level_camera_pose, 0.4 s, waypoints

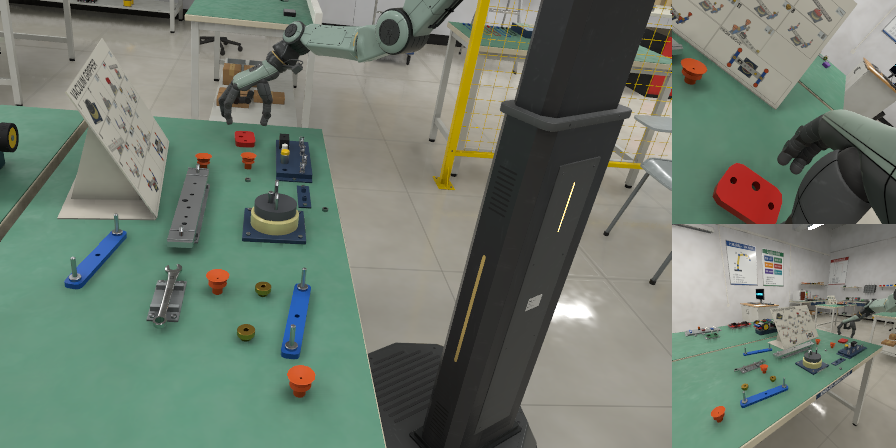R -185 573 1589, -4 100 -1, -98 -4 -19, 76, tips 19 9 149, 31 103 150, 9 104 149, -13 48 79. Base. Camera 1432, 6 48 87, 99 -11 0
R454643647496600499402496481076t500500500i500500500m500500500r500500500 B500500500

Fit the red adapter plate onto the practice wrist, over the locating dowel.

R454651643496600499402496481076t500499500r500501500
